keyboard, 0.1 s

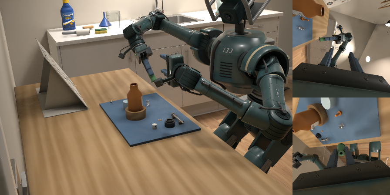R -8 475 1504, 36 80 -48, -4 52 85, 22. L 45 378 1310, -38 -1 92, -1 -100 -2, 48. Base. Camera 613, -2 36 93, 100 6 0

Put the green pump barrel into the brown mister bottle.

R> d4 r16 s16 k7 e3 l5 x5
